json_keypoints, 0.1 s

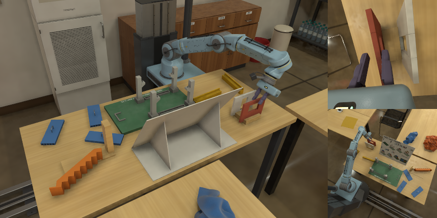R 743 27 116, 0 -51 -86, -100 1 0, 26. Base. Camera 1393 -872 809, -68 42 -60, 51 86 2
{"arm": {"points": [743.5, 88.0, 219.1, 766.1, 26.8, 115.8, 719.7, 27.0, 115.9]}, "base": [0.0, 0.0, 0.000]}

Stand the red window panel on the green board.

{"arm": {"points": [743.3, 81.2, 208.4, 763.4, 20.5, 105.0, 723.9, 20.7, 104.7]}, "base": [0.0, -0.1, 0.000]}
